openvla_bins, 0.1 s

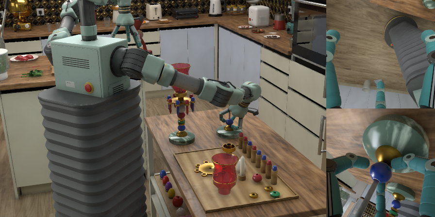R 328 74 2165, -32 65 69, -52 48 -70, 42, tips 0 -29 133, 24 14 132, -25 15 133. L -185 -332 2194, 4 94 34, 83 16 -53, 142, tips 0 82 147, 71 -41 147, -71 -41 147. Base. Camera 883, -4 -94 -34

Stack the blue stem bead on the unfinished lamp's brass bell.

132 124 118 128 128 128 86 128 128 128 127 127 128 128 128 128 128 128 128 128 128 128 255 128 128 128 128 128 128 128 128 128 128 128 128
